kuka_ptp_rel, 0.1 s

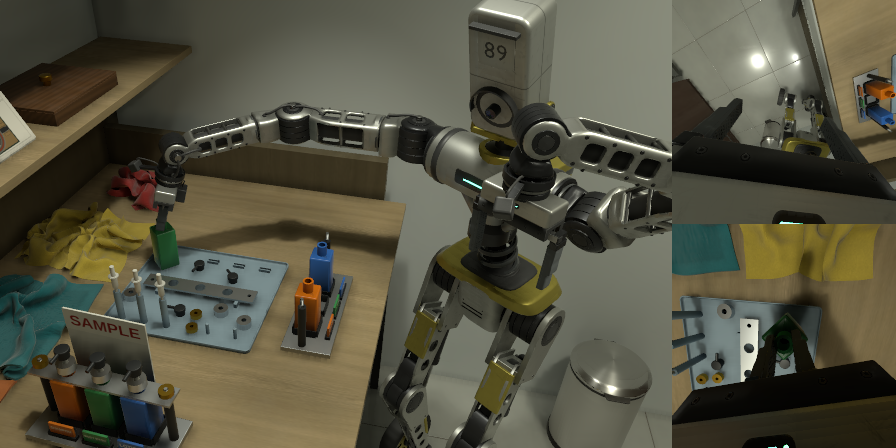R joints 90 61 -101 43 -87 69 19, 518 -616 135, 20 -15 -97, -60 -80 0, 22. L joints 154 44 -123 95 -46 103 -137, 370 235 443, 0 0 -100, 0 -100 0, 110. Torso joints 439. Base. Camera 1058 590 977, -57 -61 -55, -74 67 4

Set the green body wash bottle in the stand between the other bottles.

R: PTP_REL {A1 1.73, A2 2.13, A3 0.04, A4 4.67, A5 -1.00, A6 1.18, A7 -0.05}
R: GRIP(19.1)
